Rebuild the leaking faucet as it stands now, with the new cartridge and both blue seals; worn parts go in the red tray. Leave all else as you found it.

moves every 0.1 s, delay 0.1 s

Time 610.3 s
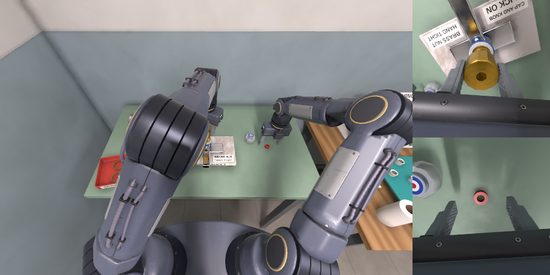C552 R574664366500600500600500500073e585559303 L500629355500600500412500548045e486544282 E500552

L499505499
L499505499
L499505499
L499505499
L499504499
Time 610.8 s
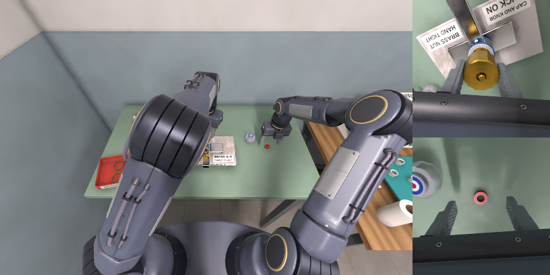C552 R574664366500600500600500500073e585559303 L500633355500600500412500548045e487545283 E500552

L499504499
L499504499
L499505499
L499505499
L499505499
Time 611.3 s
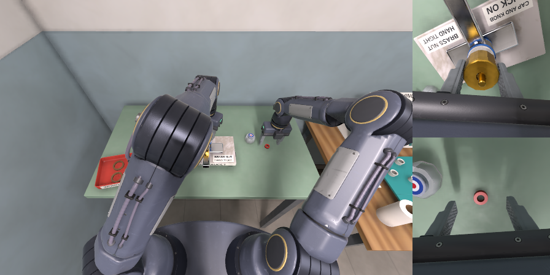C552 R574664366500600500600500500073e585559303 L500636355500600500412500548045e488546284 E500552

L499504499
L499504499
L499504499
hold
L499501499
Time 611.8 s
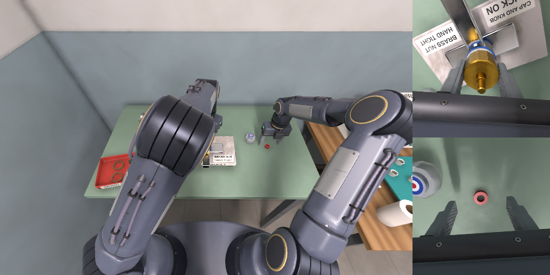C552 R574664366500600500600500500073e586559303 L499638355500600500412500548045e488547284 E500552

hold
hold
L499499499
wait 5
L499499499500522500500
L499500499500545500500
L499500499500553500500
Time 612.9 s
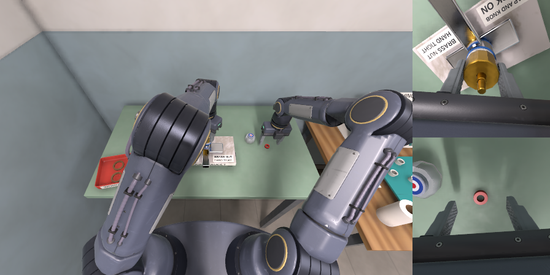C552 R574664366500600500600500500073e585559304 L499638355500600500425500566045e487546285 E500552

L499500499500554500500
L499500499500554500500
L499500500500555500500
L499500500500555500500
L499500500500554500500
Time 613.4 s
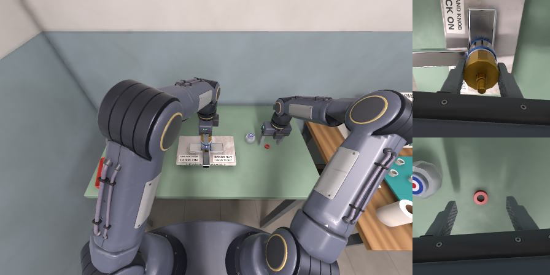C552 R574664366500600500600500500073e586559304 L500638355500600500527500596045e475543290 E500552

L499500500500554500500
L499500500500554500500
L499501500500554500500
L499501501500553500500
L499501501500554500500
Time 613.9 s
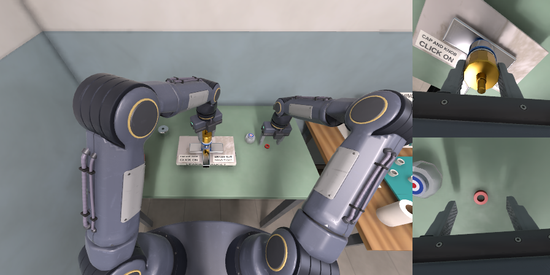C552 R574664366500600500600500500073e586559304 L499638355500600500596500528045e465543295 E500552

L499501501500554500500
L499501501500554500500
L500501501500554500500
L500501501500554500500
L500501501500555500500
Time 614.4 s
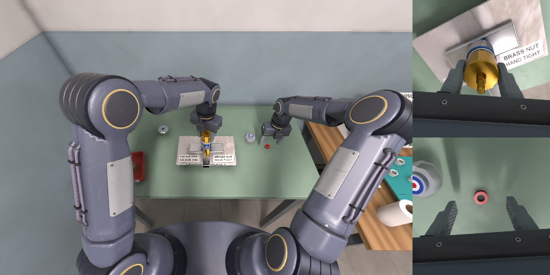C552 R575664366500600500600500500073e586559304 L499638355500600500575500434045e457544299 E500552

L500501501500555500500
L500501500500554500500
L500502500500553500500
L501502500500554500500
L501502500500553500500
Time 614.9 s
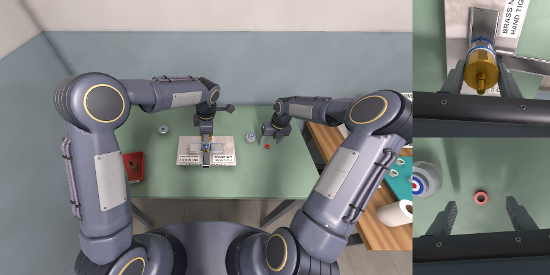C552 R575664366500600500600500500073e586559304 L499639355500600500492500400045e451547303 E500552

L501502500500554500500
L501502500500555500500
L500502499500554500500
L500502499500554500500
L500502499500553500500
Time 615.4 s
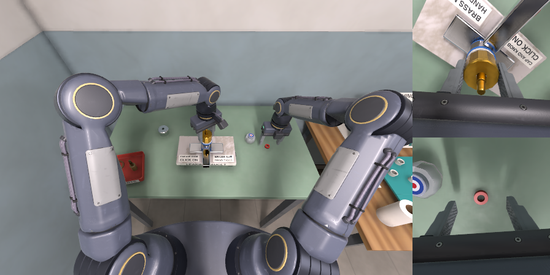C552 R574664366500600500600500500073e586559304 L499639355500600500407500462045e444551308 E500552

L500502499500555500500
L500502499500554500500
L500502499500554500500
L500501499500550500500
L499501499500531500500
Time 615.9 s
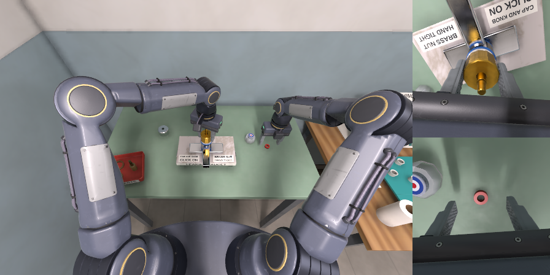C552 R574664366500600500600500500073e586559304 L500639355500600500414500550045e439555311 E500552

L499501499500511500500
hold
hold
L499502499500500500512
hold
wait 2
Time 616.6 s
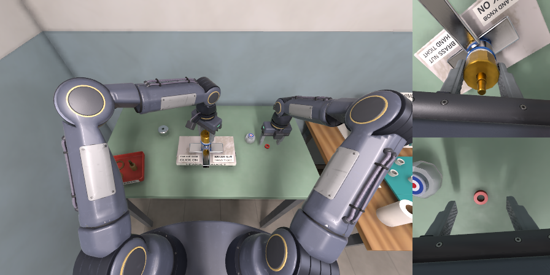C552 R574664366500600500600500500073e586559304 L500639355500600500425500566046e438557312 E500552

hold
hold
L500499499500496500500
L500499499500476500500
L499499499500456500500
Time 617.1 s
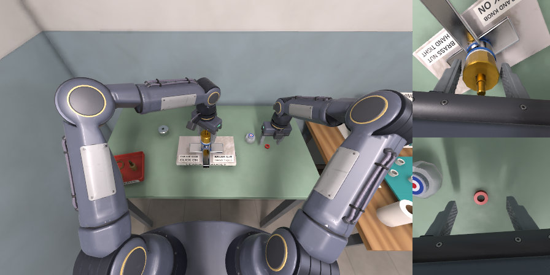C552 R574664366500600500600500500073e586559303 L500639355500600500420500560057e438557312 E500552

L499498498500447500500
L500499498500445500500
L500499499501445500500
L499499499501445500500
L499499499500444500500
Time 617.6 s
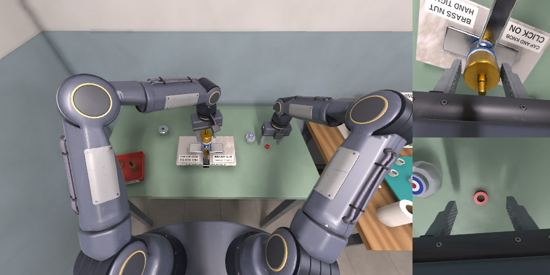C552 R574664366500600500600500500073e586559303 L500639355500600500406500465057e443552308 E500552

L499499499500444500500
L500498500500444500500
L500499499500445500500
L499499499500445500500
L499499499500444500500
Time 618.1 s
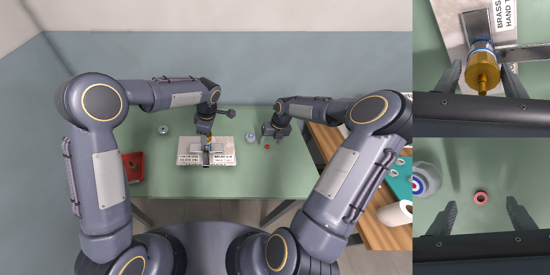C552 R574664366500600500600500500073e586559303 L499639355500600500494500400057e451547303 E500552

L499499499501444500500
L499499499501444500500e516494491
L499499498500444500500
L500499499500445499500
L499500499500445500500
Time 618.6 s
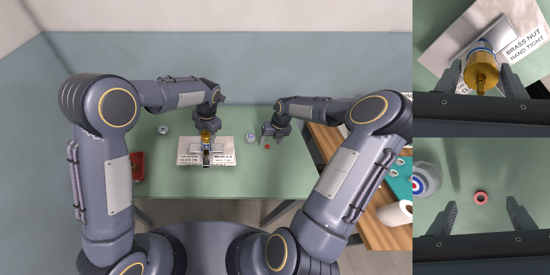C552 R574664366500600500600500500073e586559303 L500639355500600500584500445057e458544298 E500552

L499500499500445500500
L499499499500444500500
L499499499500444500500
L499500499500445500500
L499500499500445500500
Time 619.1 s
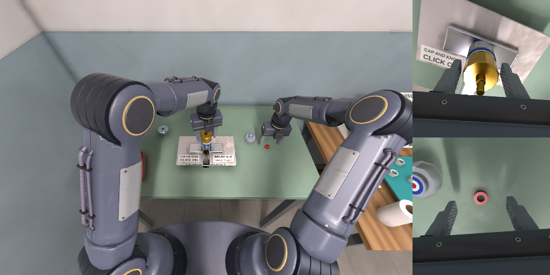C552 R574664366500600500600500500073e586559303 L499639355500600500590500544057e467543294 E500552

L499499499501444500500
L499499499501445500500
L499500499500445499500
L499500499500444499500
L499499499500445500500
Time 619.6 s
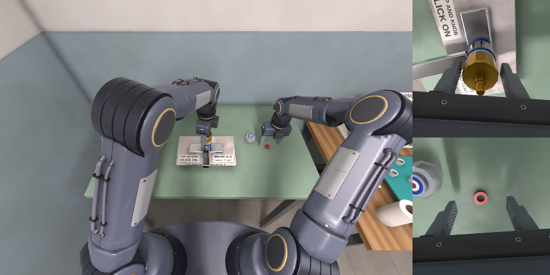C552 R574664366500600500600500500073e586559303 L499639355500600500506500600057e476543289 E500552

L500499499500444500500e524506491
L500499499500444500500
L499499499500448500500
L499499499500468500500
L499500499500489500500
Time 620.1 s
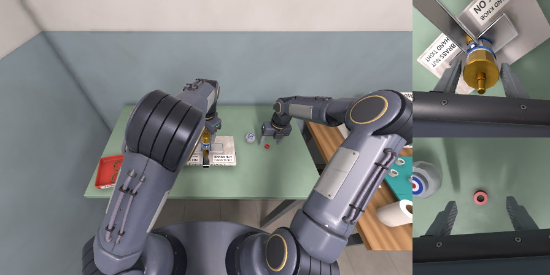C552 R574664366500600500600500500073e585559303 L499638355500600500427500568057e485545286 E500552

hold
hold
L499499499500500500460
L499499499500500500460
L498499499500500500460
L498500498500500500460
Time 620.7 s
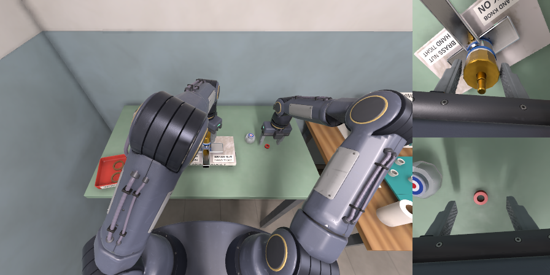C552 R574664366500600500600500500073e585559303 L500639355500600500424500565045e486546285 E500552

L498500499501500500460
L499500499500500500490
L499500499500504500490
L499500499501522500490
L498500499500541500500
L498500499500550500500
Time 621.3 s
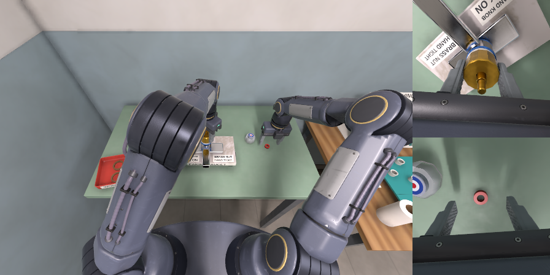C552 R574664366500600500600500500073e585559303 L500639355500600500440500580045e483545287 E500552

L498500499500553500500
L498500499500552500500
L498500500500551500500
L498501500500552500500
L498501500500552500500
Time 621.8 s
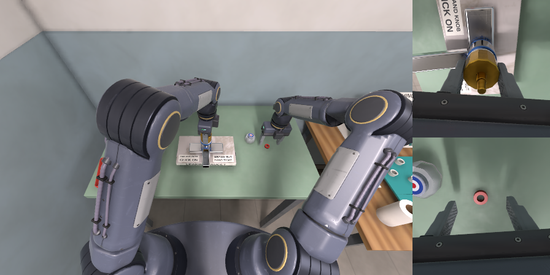C552 R574664366500600500600500500073e585559304 L500639355500600500533500594045e473543291 E500552

L498501501500553500500
L498501501500552500500
L498501501500552500500
L499501501500552500500
L499501502500552500500
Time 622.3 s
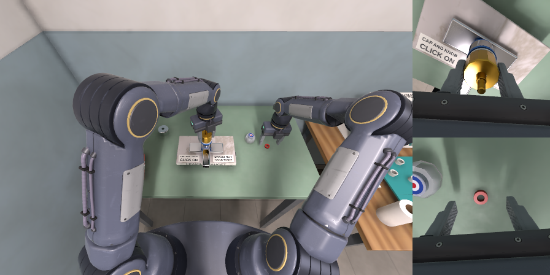C552 R574664366500600500600500500073e586559304 L499639355500600500594500534045e466543294 E500552

L499501502500552500500
L500501502500553500500
L500501502500553500500
L500502501500552500500
L501502501500552500500
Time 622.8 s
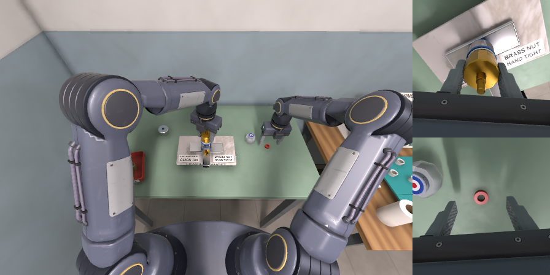C552 R575664366500600500600500500073e586559304 L499639355500600500574500433045e456545300 E500552

L501502501500552500500
L501502501500553500500
L501502501500553500500
L501502500500552500500
L501502500500551500500
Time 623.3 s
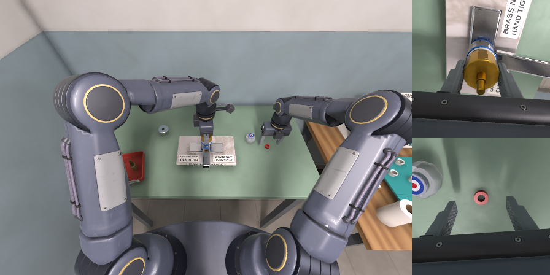C552 R575664366500600500600500500073e586559304 L499639355500600500486500401045e449548304 E500552

L501502499500553500500
L501502499500553500500
L501502499500552500500
L501502499500552500500
L501502498500552500500
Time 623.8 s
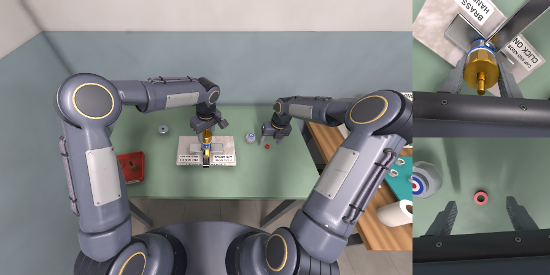C552 R575664366500600500600500500073e586559303 L499639355500600500414500449045e444551307 E500552

L500502498500552500500
L500502498500552500500
L500502498500553500500
L499502498500548500500
L499502498500530500500
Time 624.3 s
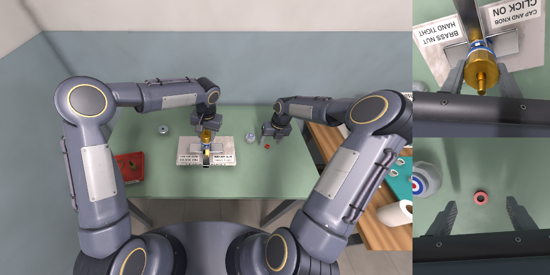C552 R574664366500600500600500500073e586559303 L500639355500600500410500543045e439556311 E500552

L499502499500511500500
hold
hold
L499499499500500500500
hold
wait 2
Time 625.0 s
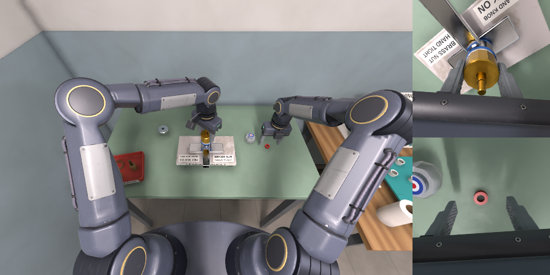C552 R574664366500600500600500500073e586559303 L500639355500600500425500566045e438557312 E500552

R499499499500500500472 L499499499500499500512
hold
L499499499500500500500
hold
hold
hold
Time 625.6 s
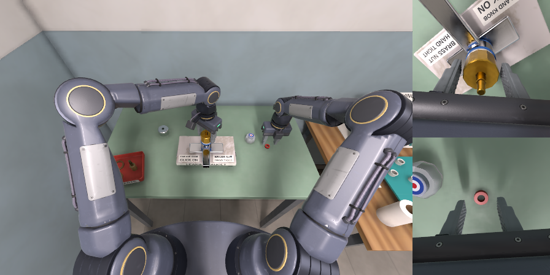C552 R574664366500600500600500500045e586559303 L500639355500600500424500565057e438557312 E500552

R500502499 L499500499500491500500
R499509499 L499501499500470500500
R499514499 L499501498500452500500
R499514499 L499500498500445500500
R499511499 L500499499501444500500
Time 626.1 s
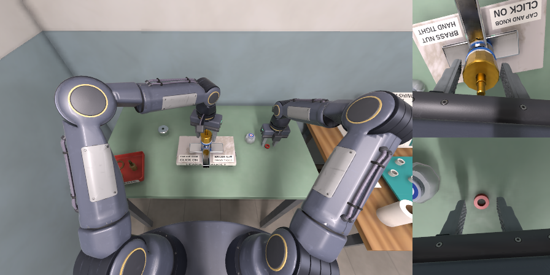C552 R574668366500600500600500500045e586560305 L499639355500600500402500521057e440555310 E500552

L500499499500444500500
L499499499500445500500
L499499499500445500500
L500499499500444500500
L499499499500445500500
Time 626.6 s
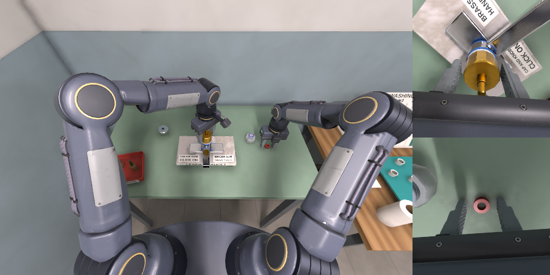C552 R574671366500600500600500500045e586562306 L500639355500600500433500426057e446550306 E500552

L499499499500444500500
L499499499500445500500
L499499499500445500500
L500499499500445500500
L500499499500443500500
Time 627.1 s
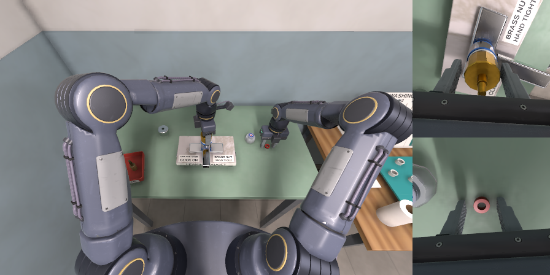C552 R574671366500600500600500500045e586562306 L499639355500600500541500409057e454546301 E500552

L499499499500445500500
L499499499500445500500
L499500498500445500500
L499500499500444500500
L499499499500445500500
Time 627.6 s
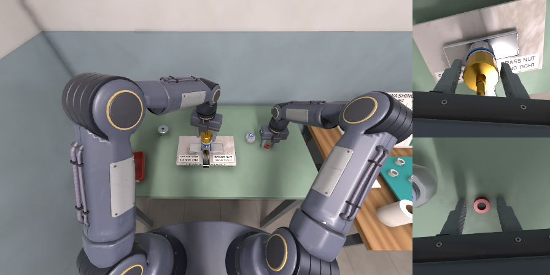C552 R574671366500600500600500500045e586562306 L499639355500600500600500490057e461544297 E500552

L499499499500445500500
L499499499500444500500
L499499499501445500500
L500499499501444500500
L500500499500444500500
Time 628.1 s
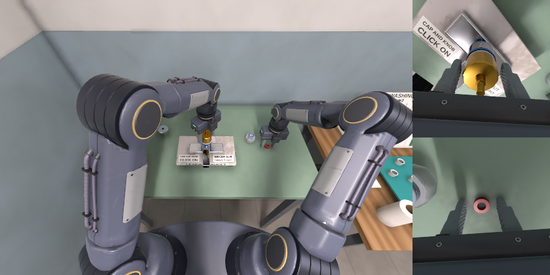C552 R574671366500600500600500500045e586562306 L499639355500600500566500575057e468543293 E500552

L499500499500445500500
L499499499500444500500
L499499498500444500500
L499499499501444500500
L499500499501444500500
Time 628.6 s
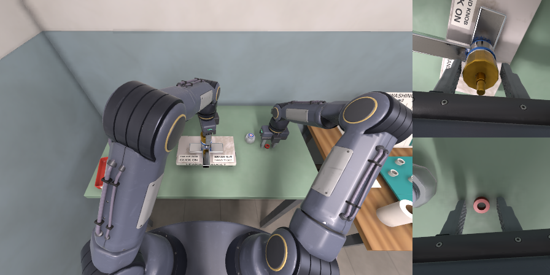C552 R574671366500600500600500500045e586562306 L499639355500600500469500595057e478544289 E500552

L499500499500452499500
L499500499500475500500
L498499499500492500500
hold
L499499499
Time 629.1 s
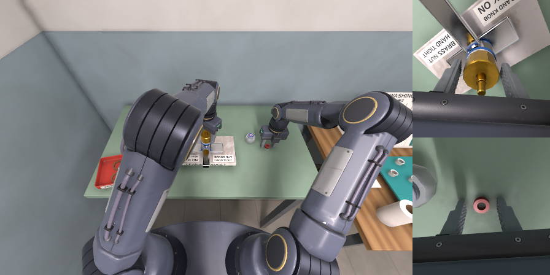C552 R574671366500600500600500500045e585562306 L499639355500600500424500565057e484545286 E500552

L500499499500501500460
L499499499500501500460
L499500499500500500460
hold
L499499499500500500460
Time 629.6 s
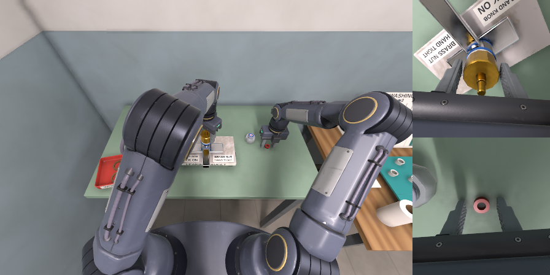C552 R574671366500600500600500500045e586562306 L499639355500600500424500565045e484545286 E500552

L499499499501500500490
L499499499501509500490
L499499499500529500490
L499499499500546500500
L499500499500552500500
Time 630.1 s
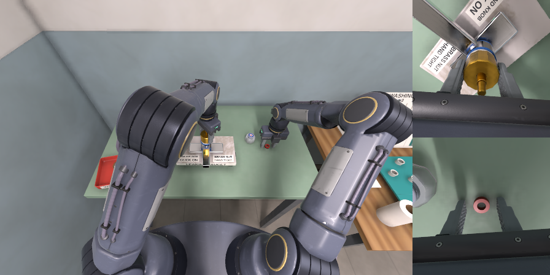C552 R574671366500600500600500500045e586562306 L499639355500600500454500589045e480544288 E500552

L499500499500554500500
L499500500500555500500
L499500500500553500500
L499500500500552500500
L499500500500554500500
